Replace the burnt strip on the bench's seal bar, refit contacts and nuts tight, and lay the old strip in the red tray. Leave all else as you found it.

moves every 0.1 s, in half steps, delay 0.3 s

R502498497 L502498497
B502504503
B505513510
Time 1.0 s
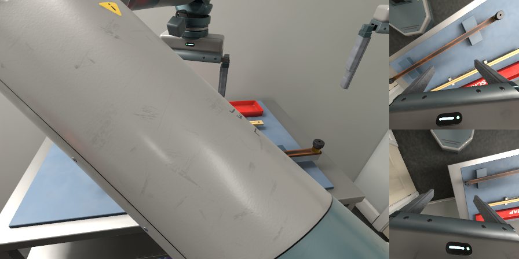C535 R613552377500600500402500520128e675499320 L502568376500600500402500520128e472501296

B510525519
B515538528
B519548536
B522554541
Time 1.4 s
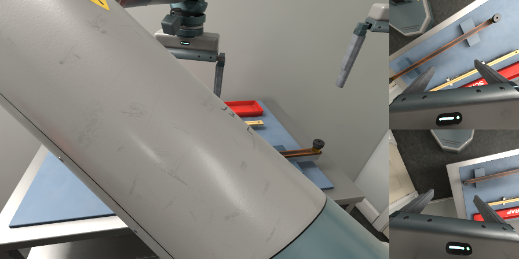C535 R610552378500600500402500519128e671499322 L499567376499600500402499519128e469501296

B523557543
B522557543
B520554541
B518547536
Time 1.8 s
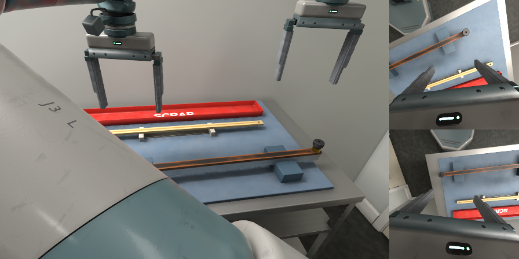C535 R570552391500600500400500507128e643500339 L460568375500600500400500507128e444501292

B515538529
B511527521
B506515512
hold
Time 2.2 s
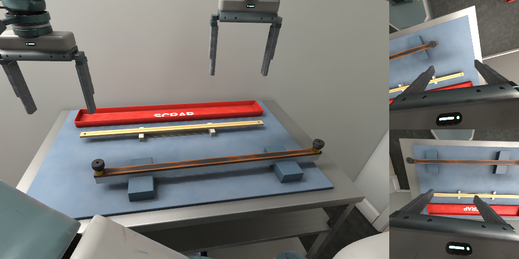C535 R529552397501600500400501495128e608499356 L422568369501600500400501495128e416501284

hold
hold
hold
hold
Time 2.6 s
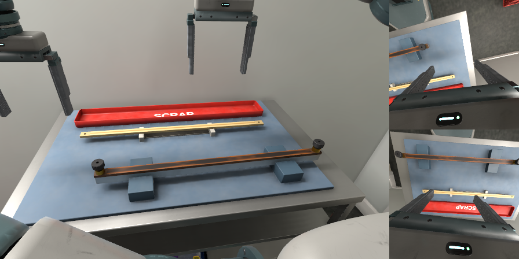C535 R519552398501600500400501492128e596499360 L413568366500600500400500492128e406500281

hold
hold
hold
R524508491500506500460 L513502492500522500460
